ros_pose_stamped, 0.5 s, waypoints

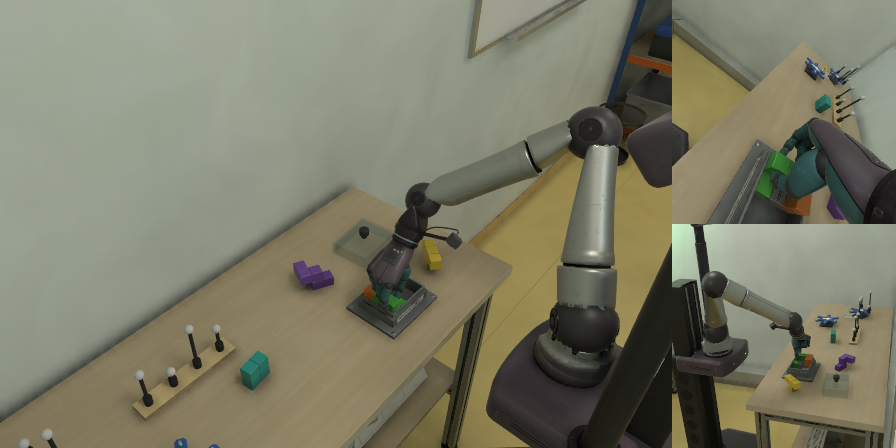R 425 107 63, 0 0 -100, -4 100 0, 16, tips 15 24 124, 15 65 125, 7 45 63, -10 42 56, -22 42 51. Base. Camera -112 839 1008, 54 -56 -63, -72 -69 -1
pose: {position: {x: 0.4249, y: 0.1074, z: 0.0634}, orientation: {x: -0.019, y: 1.000, z: 0.000, w: 0.002}}
gripper: {position: 0.0156}
thumb: {thumb_x: 0.0151, thumb_y: 0.0244, thumb_z: 0.1241}
index: {index_x: 0.0152, index_y: 0.0651, index_z: 0.1249}
middle: {middle_x: 0.0065, middle_y: 0.0449, middle_z: 0.0630}
ring: {ring_x: -0.0102, ring_y: 0.0418, ring_z: 0.0562}
little: {little_x: -0.0219, little_y: 0.0417, little_z: 0.0507}
base: {forward: 0.0000, left: 0.0000, turn_left: 0.000}

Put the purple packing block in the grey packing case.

pose: {position: {x: 0.4565, y: 0.1137, z: 0.1058}, orientation: {x: 0.140, y: 0.990, z: -0.001, w: 0.001}}
gripper: {position: 0.0320}
thumb: {thumb_x: 0.0150, thumb_y: 0.0146, thumb_z: 0.1241}
index: {index_x: 0.0152, index_y: 0.0791, index_z: 0.1249}
middle: {middle_x: 0.0066, middle_y: 0.0434, middle_z: 0.0725}
ring: {ring_x: -0.0102, ring_y: 0.0405, ring_z: 0.0640}
little: {little_x: -0.0221, little_y: 0.0407, little_z: 0.0564}
base: {forward: 0.0000, left: 0.0001, turn_left: 0.000}
